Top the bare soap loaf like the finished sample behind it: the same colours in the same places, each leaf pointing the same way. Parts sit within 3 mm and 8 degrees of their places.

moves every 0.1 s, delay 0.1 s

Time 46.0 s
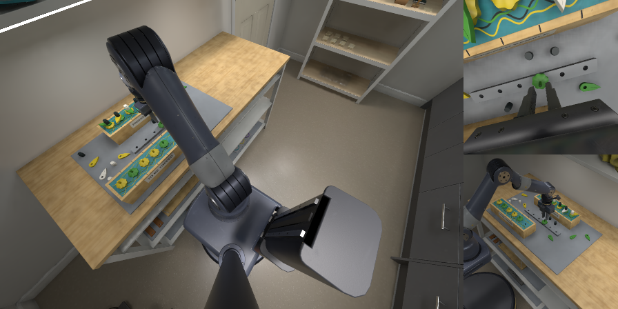C562 R403654380501600500557500582022e450549328

hold
hold
hold
R501498499
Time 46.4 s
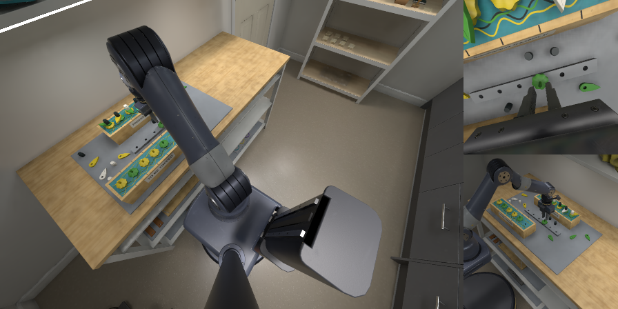C562 R403655380501600500557500582022e450549328

hold
hold
hold
R501511499
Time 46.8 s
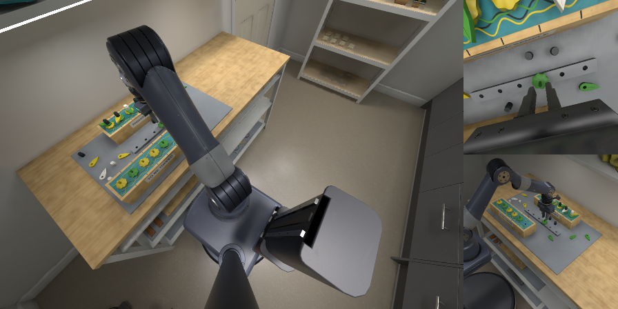C562 R403654380501600500557500582022e450549328

R501521499500501500500
R501518499
R500509499500500500484
hold
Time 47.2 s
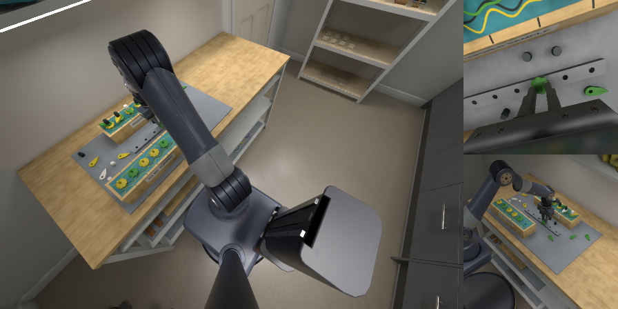C562 R403661379501600500558500582020e449552330

hold
hold
R501498500
R501490500
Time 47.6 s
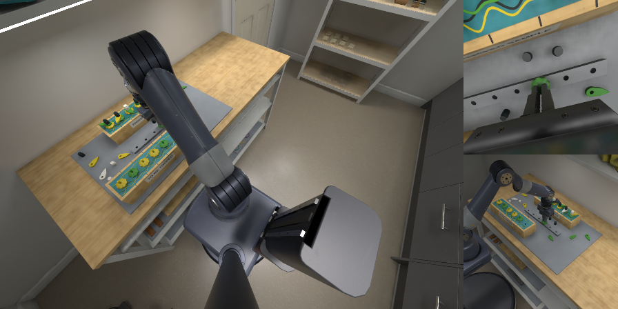C562 R403661379501600500557500582007e448552330

R503479498
R509466490
R518458480
R528459468
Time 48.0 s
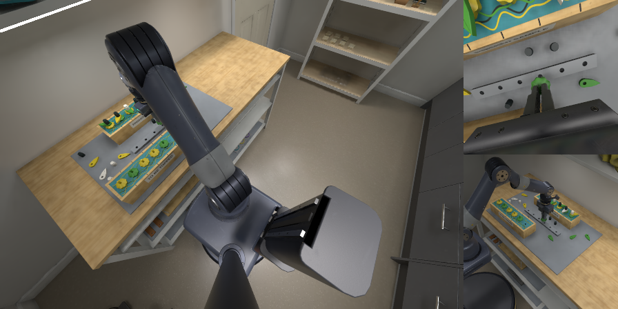C562 R405651376501600500557500582007e452547326

R535467460
R538477456
R537488457499499500500
R530500466
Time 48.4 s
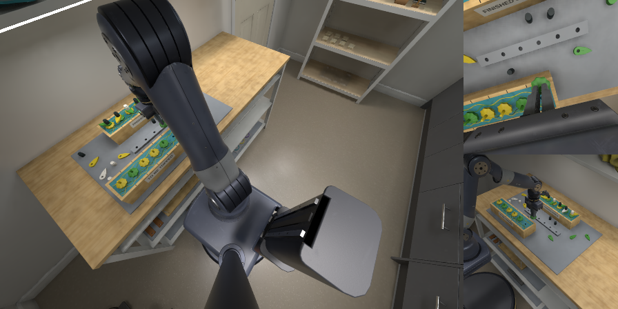C562 R420638360500600500557500582007e465533311

R520509478
R510509490
hold
R501500500
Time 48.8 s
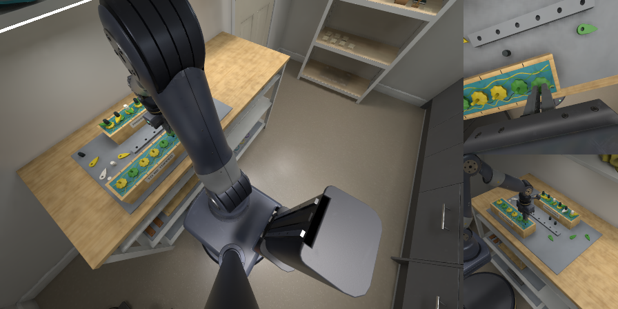C562 R427641352500600500557500582007e472529304

hold
hold
hold
hold
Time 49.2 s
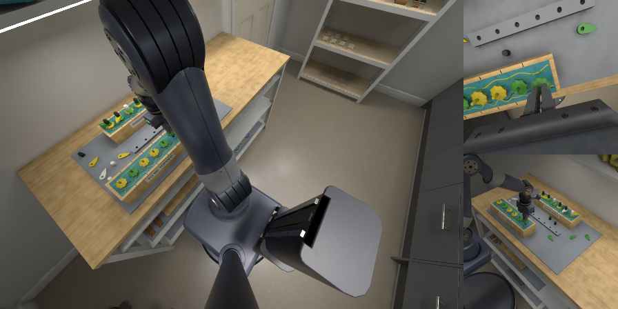C562 R427641352500600499557500582007e472529304

hold
hold
R500500500
hold
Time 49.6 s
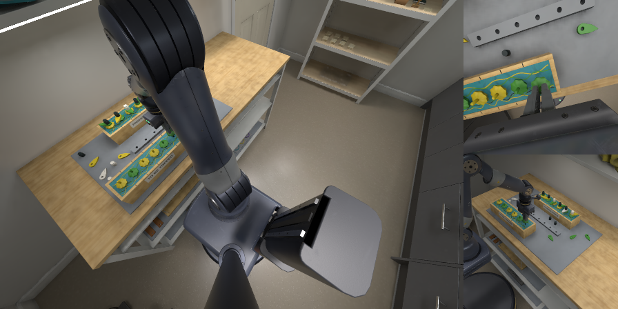C562 R427641352500600499557500582007e472529304

R500500500
hold
hold
hold
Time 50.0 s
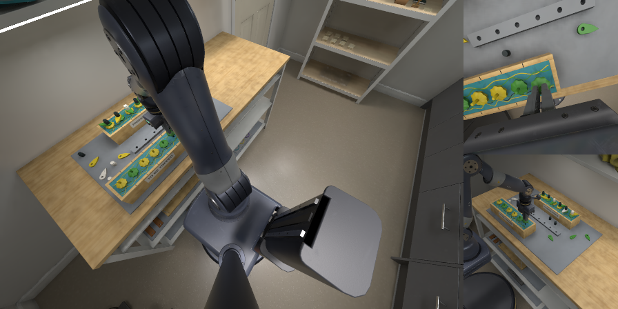C562 R427641352500600499557500582007e472529304

hold
hold
hold
hold
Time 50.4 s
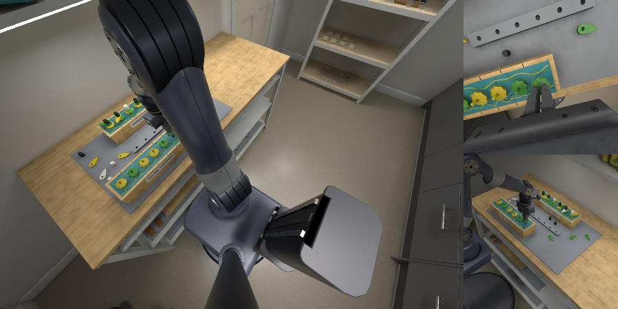C562 R427641352500600499557500582007e472529304

R501504500500499500500
R501509500
R501510500500499500500
R500509500
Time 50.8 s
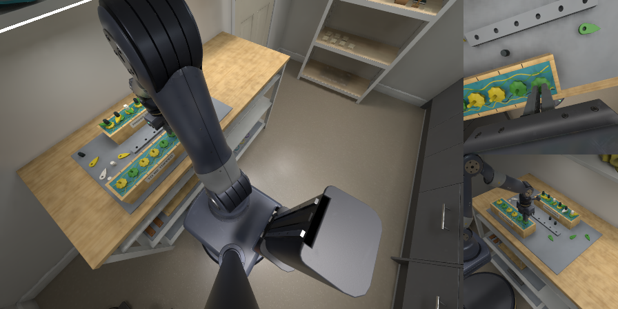C562 R427643352501600499556500583007e471530305

R500509500
R501508500
R501504500
R500501500
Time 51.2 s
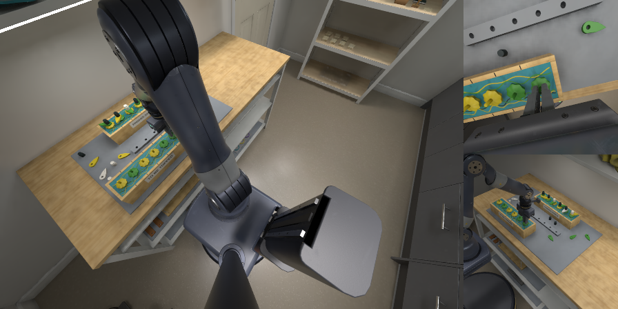C562 R427647352501600499555500583007e469531307

hold
hold
R501500500500500500511
hold
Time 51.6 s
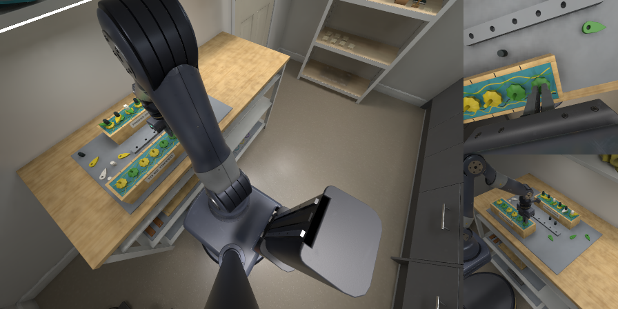C562 R427647352501600499555500583009e469531307

hold
hold
R500498500
R500490500
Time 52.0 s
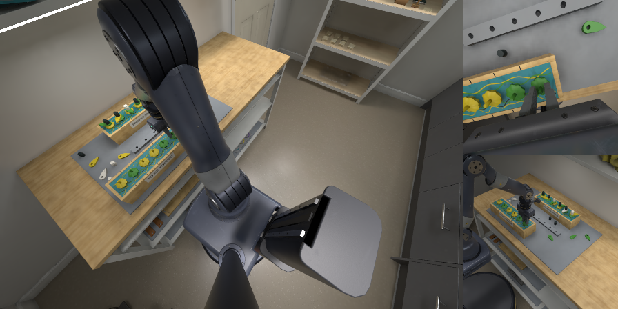C562 R427647352501600499555500583018e469531307

R501480502
R505472511501501500500
R510470524500502500522
R512484541500504500500
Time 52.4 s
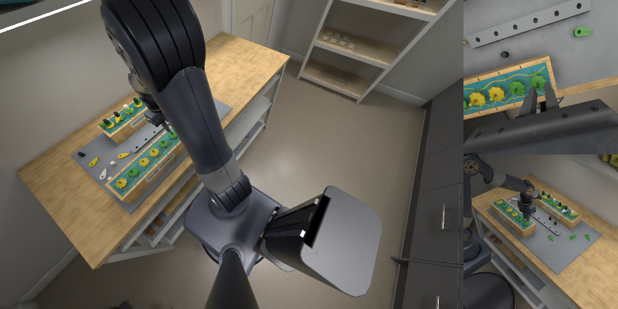C562 R428638355501600500556500583018e472529305

R511502552500505500500
R507514557500505500500
R502518558500505500500
R498521556501505500500
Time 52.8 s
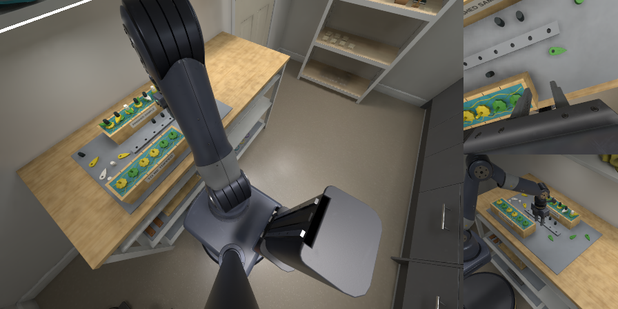C562 R432639377500600499562500579040e470533316

R496521556501505500500
R494521556501505500500
R492522555501505500500
R490522553501505500500
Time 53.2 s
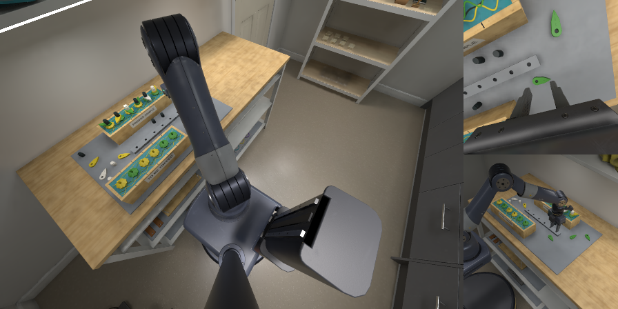C562 R430648402500600499568500574040e464547335

R490522552501505500500
R490522546
R491520537501502501500
R494516525
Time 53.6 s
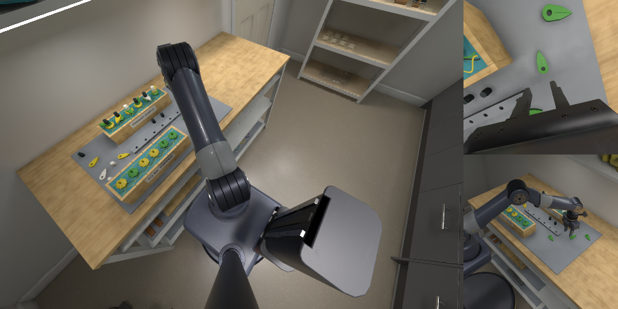C562 R425658423501600499572500570040e460567351

R496512514500501500500
R498506506
hold
hold
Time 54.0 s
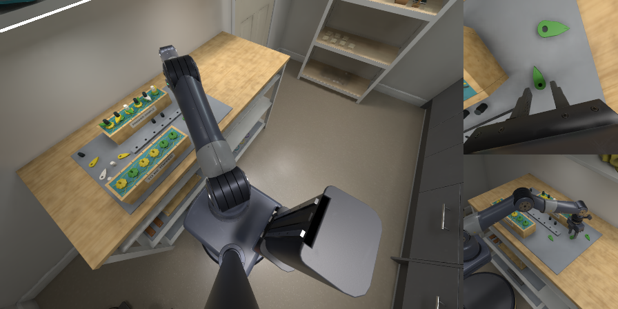C562 R424662429501600499573500569040e458578356

hold
hold
hold
R500499498
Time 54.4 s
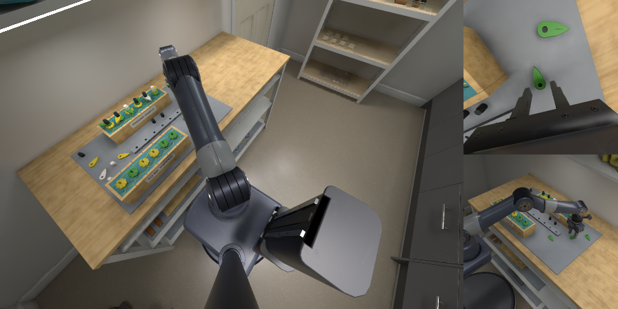C562 R424662429500600499572500569040e458578356

hold
hold
hold
hold
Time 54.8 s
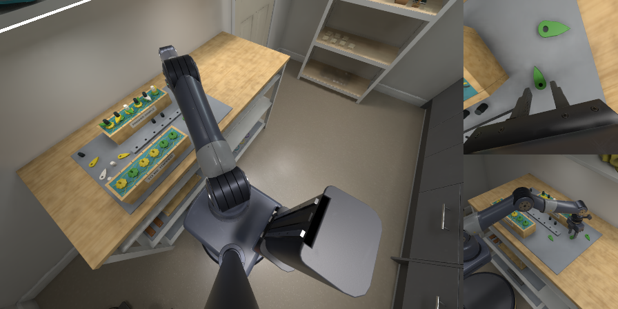C562 R424662429500600499572500569040e458577356

hold
hold
hold
hold
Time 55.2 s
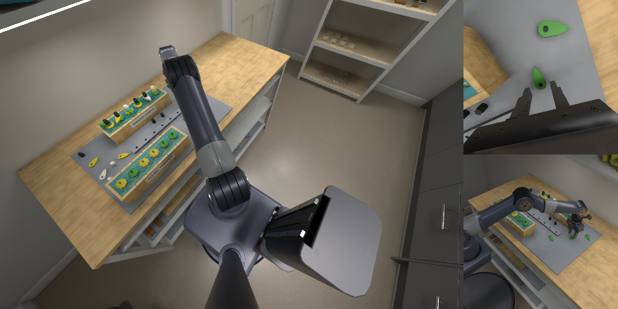C562 R424662429500600499572500569040e458577356

R501508499
R501516499
R501515499
R500508499501500500481
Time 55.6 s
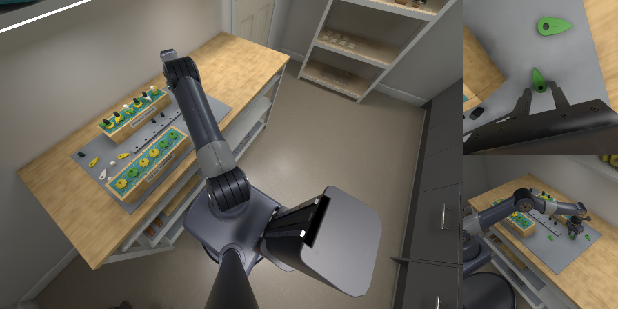C562 R424667428501600499572500569040e457580357

hold
hold
hold
hold
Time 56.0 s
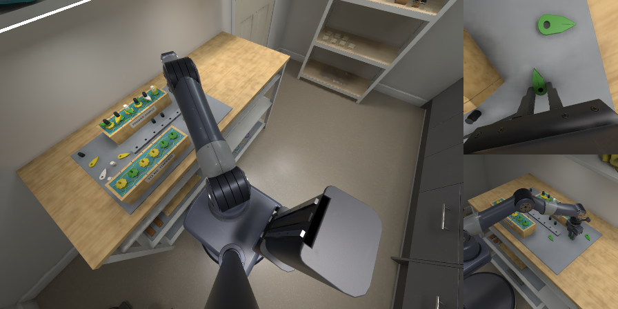C562 R424668428501600500572500569025e457579357

hold
R501498499500500500495
R501492499
R500484496
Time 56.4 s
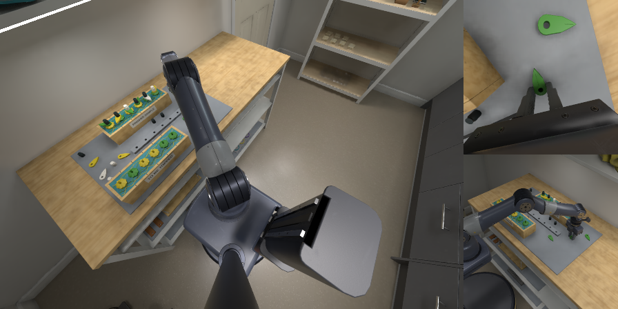C562 R424668428501600500572500569025e457579357

R495478480500497500500
R489477460500494500500
R486478447500491500500
R485481442499489500500
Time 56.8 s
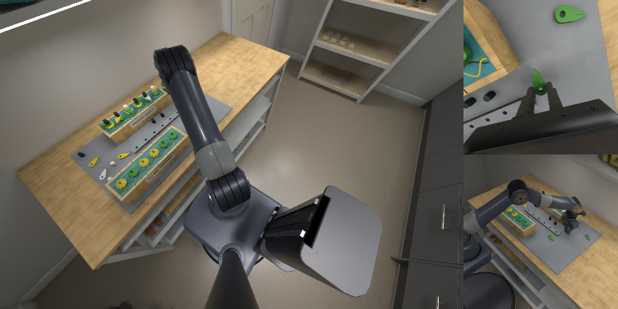C562 R420658414501600501567499575025e457563347

R484482439499487500500
R483483438500486500500
R483484438500486500500
R484486439499486500500
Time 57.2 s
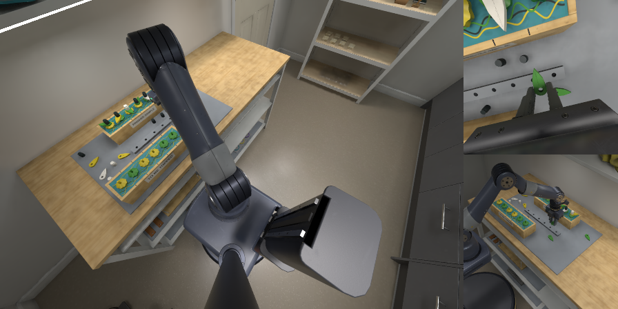C562 R412651388501600501550499586025e456548330

R484486439499485500500
R484486439499484500500
R484487439499484500500
R484488439499485500500
